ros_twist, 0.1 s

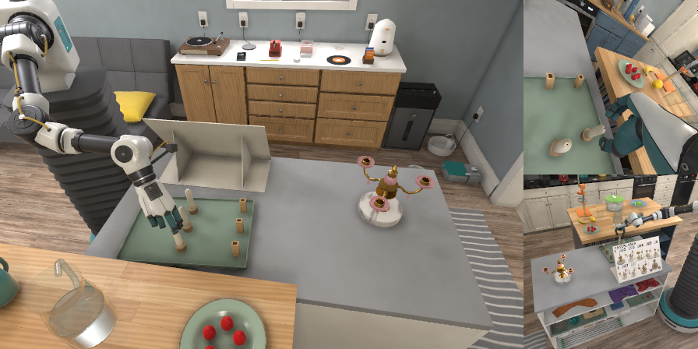R 364 -750 138, 0 0 -100, 40 -92 0, 39, tips 15 20 125, 24 73 125, 6 74 125, -10 41 66, -22 39 60. Base. Camera 491 -1331 798, 17 72 -68, 97 -26 -3

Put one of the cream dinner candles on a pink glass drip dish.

twist: {linear: {x: 0.003, y: 0.004, z: -0.003}, angular: {x: -0.04, y: 0.06, z: -0.01}}
gripper: {position: 0.035}
thumb: {thumb_x: 0.000, thumb_y: 0.007, thumb_z: -0.010}
index: {index_x: 0.000, index_y: 0.000, index_z: 0.000}
middle: {middle_x: 0.000, middle_y: 0.014, middle_z: -0.010}
ring: {ring_x: 0.000, ring_y: 0.000, ring_z: 0.000}
little: {little_x: 0.000, little_y: 0.000, little_z: 0.000}
cmd_vel: {linear: {x: 0.000, y: 0.000}, angular: {z: 0.00}}
